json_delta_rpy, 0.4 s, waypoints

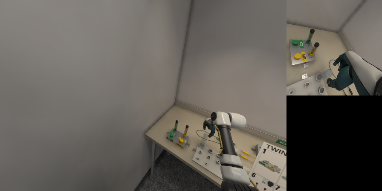R 633 -345 163, 0 0 -100, 99 15 0, 29, tips 16 16 124, 15 78 126, 6 43 74, -10 40 66, -22 39 59. Base. Camera 83 8 719, 86 12 -49, 14 -99 0

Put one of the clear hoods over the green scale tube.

{"arm": {"position": {"x": 1.4, "y": 0.2, "z": -36.0}, "rotation": {"roll": -0.4, "pitch": 0.0, "yaw": 0.0}, "thumb": {"thumb_x": 0.1, "thumb_y": -0.6, "thumb_z": -0.1}, "index": {"index_x": 0.0, "index_y": 0.3, "index_z": -0.9}, "middle": {"middle_x": -0.8, "middle_y": -0.2, "middle_z": -0.2}, "ring": {"ring_x": 0.0, "ring_y": 0.2, "ring_z": 0.0}, "little": {"little_x": 0.2, "little_y": 0.0, "little_z": 0.1}}, "base": {"forward": 0.1, "left": -0.1, "turn_left": 0.0}}
